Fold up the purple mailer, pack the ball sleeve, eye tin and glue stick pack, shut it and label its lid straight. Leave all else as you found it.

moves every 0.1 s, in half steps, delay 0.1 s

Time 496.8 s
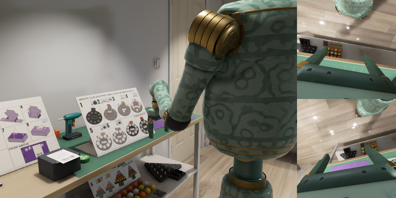C511 R600564586500600501437500422110e657471564 L513597511500600500437500423110e526558441

hold
B500498500
B502494500
B504489500
B505484501
B506478501
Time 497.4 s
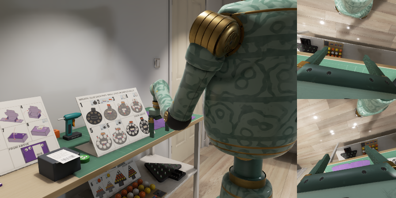C511 R602564589500600501437500422110e658471566 L514597514500600500437500423110e527558443

R502500500 B508473501
B510468501
B511463501
B512458501
L502498500 B513454501
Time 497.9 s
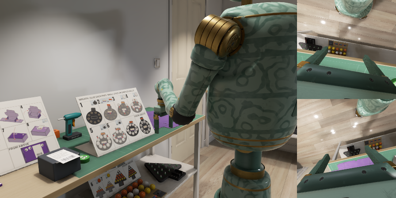C511 R608564606500600501437500422110e664471581 L520597530500600500437500422110e533558458

B514451501
B516448501
B517445502
B517444502
B517442502
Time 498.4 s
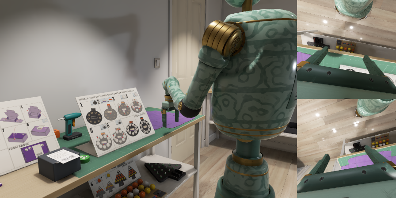C511 R618565633500600501438500422110e675471608 L531597556500600500437500422110e544558484

R500498498 B517441501
B518440501
B518440502
B517441502
B517442502
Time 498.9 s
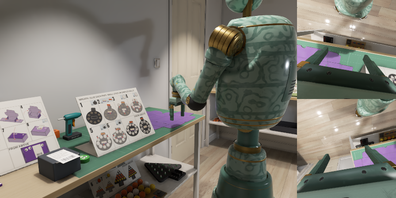C511 R630565664500600501438500421110e687471639 L544597587500600500438500422110e557558515

B517444502
B516446501
B515449501
B514452501
B513455501
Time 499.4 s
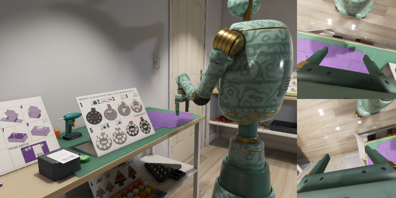C511 R641565693500600500439500421110e698471669 L555597615500600500438500421110e569558543

B512459501
B511464501
B510469501
B508474501
B506479501
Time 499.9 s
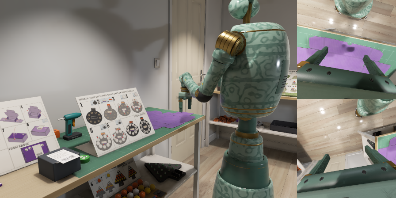C511 R648565712500600500439500421110e705471689 L562597634500600500439500421110e577558564

B504485501
B503490500
hold
hold
hold
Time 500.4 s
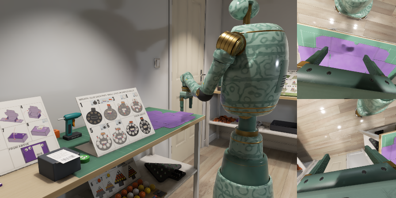C511 R650565718500600500439500421110e708471697 L565597640500600500439500421110e580558571

hold
hold
hold
L498496502
L492490508504504502500e484494502
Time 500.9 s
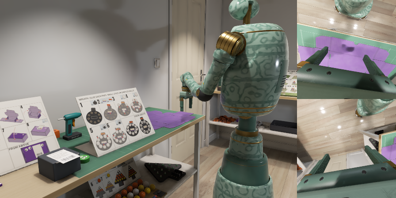C511 R650565718500600501439500421110e708471697 L565597640500600500439500421110e580558571

L484480518506508504500e466486503
L475470525508512504500e448478505
L467460529510516506500e432468506
L457452529510518506500e420456504
L449446525508518506500e410442504
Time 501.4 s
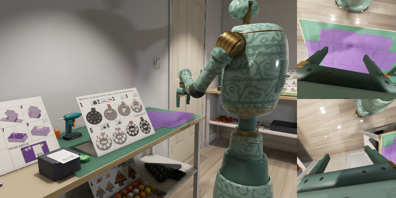C511 R650565718500600501439500421110e708471697 L558589646495600507430502428110e569553572

L440444517506516506500e402426498
L432440506504514506500e400414492
L422434496502510506500e402402486
L414432484e409392478
L409428474500498500500e419384468
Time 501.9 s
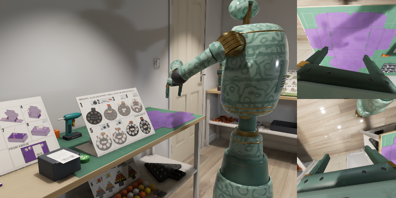C511 R650565718500600501439500421110e708471697 L540574648490599511422499438110e544533571

L407422464500492500500e431382462
L409420458502486498500e445388457
L417422458504484496500e459398453
L425424458506482494500e469406453
L435430460508482494500e479420455
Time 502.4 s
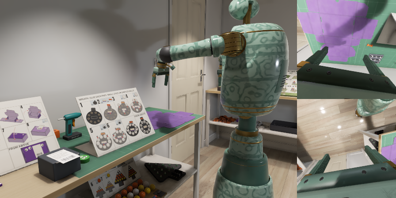C511 R650564718500600501439500421110e708471697 L517553638490599512429502430110e527503560

L447440467508484496500e487436460
L461452473506486496500e493450470
L476468481504490496500e497466478
L488482492
L496494496500498500500
